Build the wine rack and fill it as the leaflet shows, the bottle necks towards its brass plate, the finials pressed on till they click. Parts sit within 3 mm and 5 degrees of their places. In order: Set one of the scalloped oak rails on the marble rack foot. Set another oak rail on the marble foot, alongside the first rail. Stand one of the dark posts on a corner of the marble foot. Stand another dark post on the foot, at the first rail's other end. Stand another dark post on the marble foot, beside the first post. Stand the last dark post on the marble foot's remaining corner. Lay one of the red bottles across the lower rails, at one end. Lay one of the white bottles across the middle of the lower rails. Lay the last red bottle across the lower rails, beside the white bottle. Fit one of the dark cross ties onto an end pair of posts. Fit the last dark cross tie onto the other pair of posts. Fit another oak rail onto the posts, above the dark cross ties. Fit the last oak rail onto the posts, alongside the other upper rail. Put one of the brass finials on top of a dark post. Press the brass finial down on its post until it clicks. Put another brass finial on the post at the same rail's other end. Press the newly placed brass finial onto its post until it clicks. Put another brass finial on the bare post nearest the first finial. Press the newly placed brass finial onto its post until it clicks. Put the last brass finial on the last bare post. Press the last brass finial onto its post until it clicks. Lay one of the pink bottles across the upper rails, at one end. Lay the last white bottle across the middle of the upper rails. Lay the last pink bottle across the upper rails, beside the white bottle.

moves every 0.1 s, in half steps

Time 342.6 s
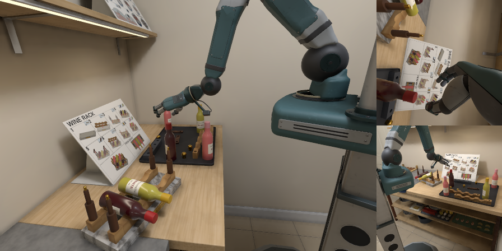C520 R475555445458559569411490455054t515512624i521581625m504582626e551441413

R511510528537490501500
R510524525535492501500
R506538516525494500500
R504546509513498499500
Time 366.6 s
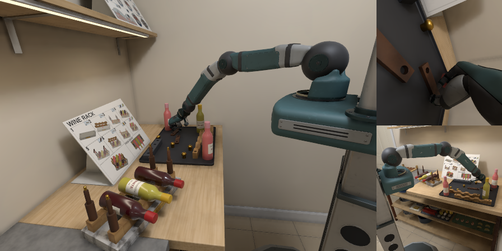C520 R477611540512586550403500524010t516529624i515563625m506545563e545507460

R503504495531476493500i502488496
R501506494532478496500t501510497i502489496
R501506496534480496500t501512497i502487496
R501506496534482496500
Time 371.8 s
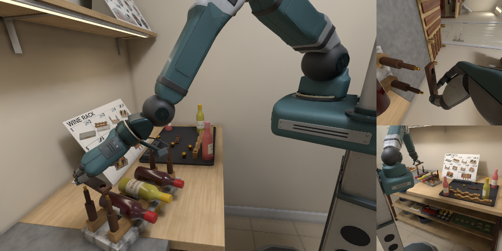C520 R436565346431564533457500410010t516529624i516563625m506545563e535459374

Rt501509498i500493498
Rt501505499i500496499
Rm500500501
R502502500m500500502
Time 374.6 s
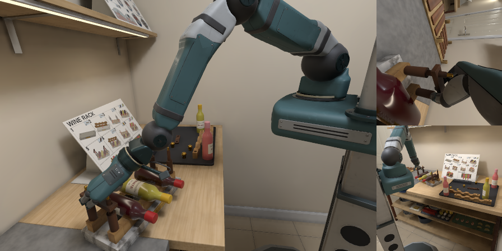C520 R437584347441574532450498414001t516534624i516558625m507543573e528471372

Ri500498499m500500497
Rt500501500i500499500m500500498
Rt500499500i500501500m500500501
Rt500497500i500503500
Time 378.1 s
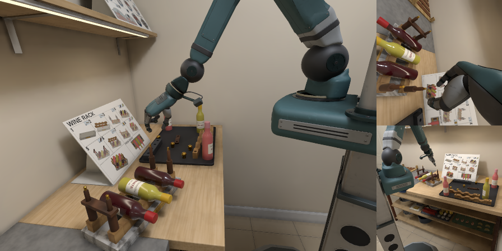C520 R470558408482591538410500457020t515522624i515571626m506543574e555436400

R500500502500500500500
hold
R500500500 B500500497
B500500490
B500500480
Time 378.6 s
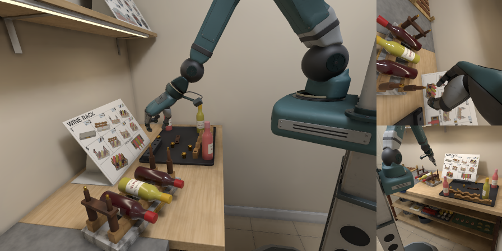C520 R470558409482591538409500458020t515522624i515571626m506543574e555436401

B500500470
R501500502 B500500460
B500500450
B500500442
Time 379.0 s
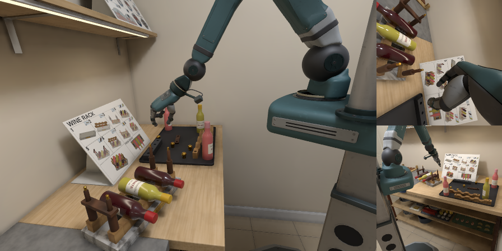C520 R474558425487591540405500468020t515522624i515571626m506543574e556436407

B500500435
B500500429
R501500502 B500500424
B500500421
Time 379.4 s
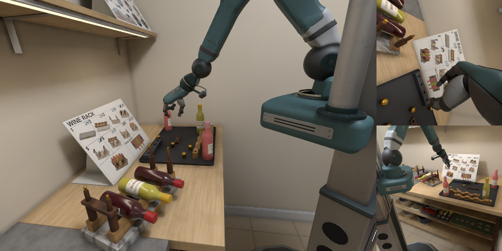C520 R484558453495591542401500488020t515522624i515571626m506543574e562436418

B500500418
R500498500500500500500 B500500417
B500500417
B500500419
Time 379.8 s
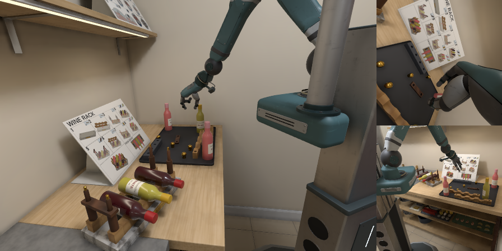C520 R504557482505591542401500513020t515522624i515571626m506543574e571436429

B500500422
B500500427
B500500432
B500500439
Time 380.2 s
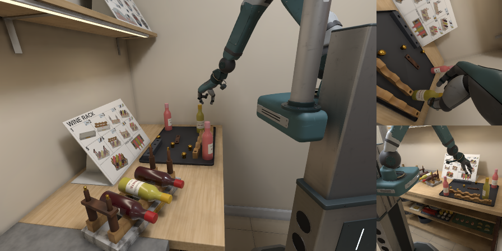C520 R527557503514591540406500534020t515522624i515571626m506543574e581436438

R500500500 B500500447
B500500456
B500500465
R500500500 B500500475
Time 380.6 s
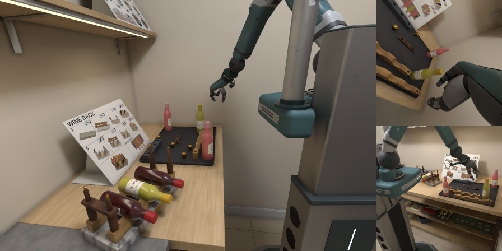C520 R543558514519591537411500546020t515522624i515571626m506543574e588436442

B500500486
R499500498
hold
hold
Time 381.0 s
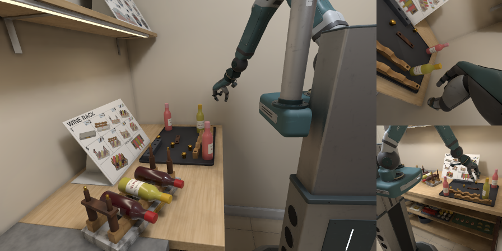C520 R546558515520591537412500548020t515522624i515571626m506543574e589436442

hold
hold
B502500504
B505500513
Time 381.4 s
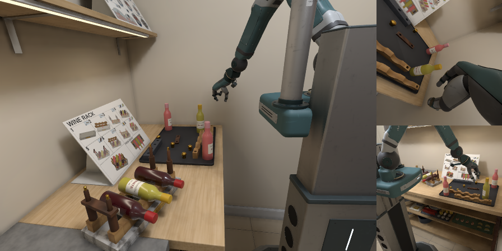C520 R545557515520591537412500548021t515522624i515571626m506543574e589436442

B509500525
R498500500500500500500 B513500536
B516501547
B520501556
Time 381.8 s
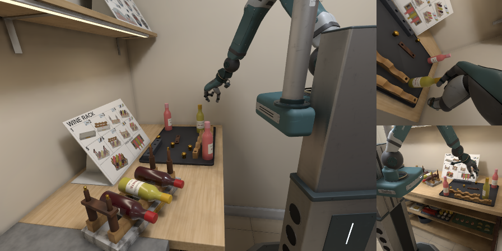C520 R531557512515591539407500537020t515522624i515571626m506543574e584436444

R498500500 B523501564
B525502570
B527502576
B528502578
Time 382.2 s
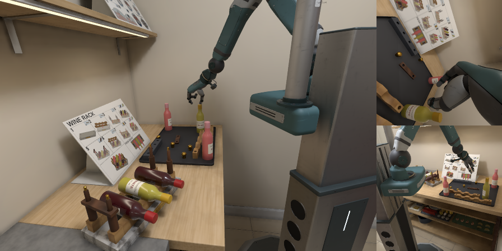C520 R506557503507591542401500517020t515522624i515571626m506543574e573436448

B529502580
B529502581
B529502580
B528502577
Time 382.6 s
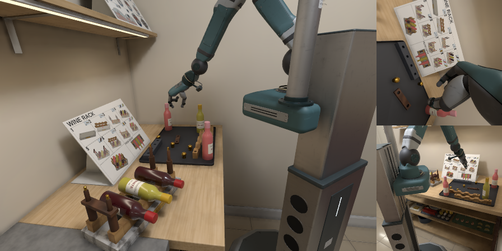C520 R481558487497591542400500493020t515522624i515571626m506543574e559436449

B526502571
B523502565
B520501557
B517501547
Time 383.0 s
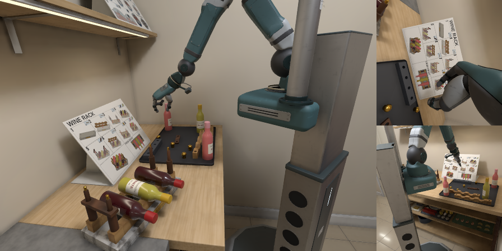C520 R465558470489591541403500475020t515522624i515571626m506543574e548436447

B514501538
R502500500 B510501528
R502500500 B506501516
R501500502
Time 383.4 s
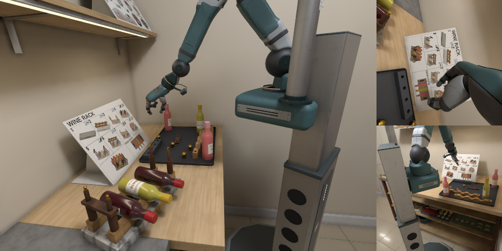C520 R460558464487591540405500468020t515522624i515571626m506543574e543436446

hold
hold
hold
R508518518500504500500t500499500i500501500 B500500500
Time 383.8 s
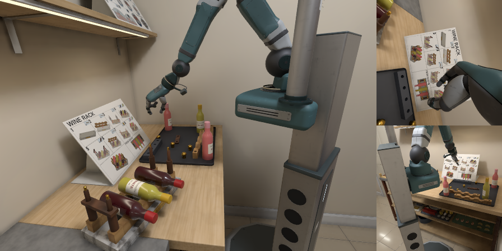C520 R460558464487591540405500469021t515522624i515571626m506543574e543436446

R518536542500510500500
R524554560500514500500
R528562569500516500500
R531566574500516500500
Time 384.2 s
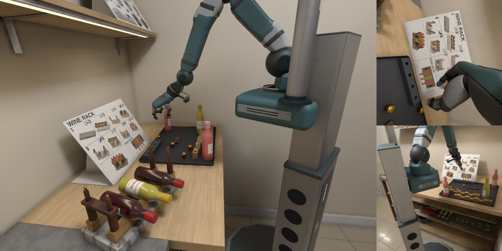C520 R465570477491591541402500479022t515521624i515572626m506544574e538441452

R532566576500518500500
R532564576500518500500
R532564576502518500500
R532566576502518500500
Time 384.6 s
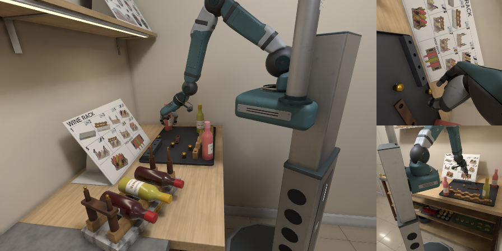C520 R472583492496591542400500492022t515521624i515572626m506544574e531450462

R532566576502518500500
R532564574500516500500
R532560570500516500500
R524548558500512500500
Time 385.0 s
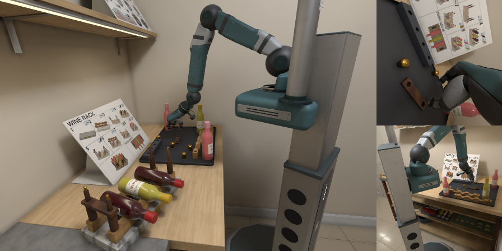C520 R479597507502591542400500504022t515521624i515572626m506544574e528461474

R518534542502508500500
R511516523502504500500
R506506510500502500500
hold
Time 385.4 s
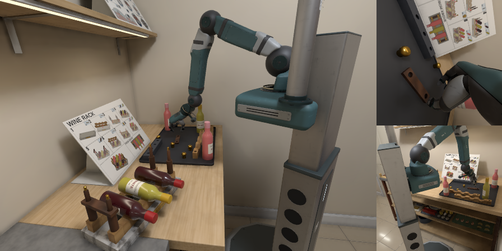C520 R481600511503591542400500507022t515521624i515572626m506544574e527465478

R500500500
R500504500
R500526500
R500550500
R500556500
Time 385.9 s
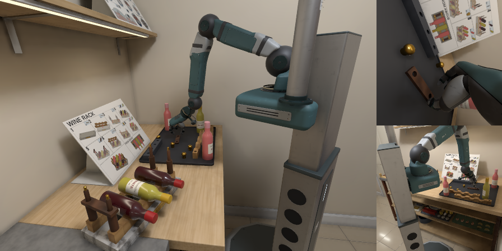C520 R481605511503591542400500507022t515521624i515572626m506544574e525470479

R500544500
R502524500
R500508500
Ri500501500
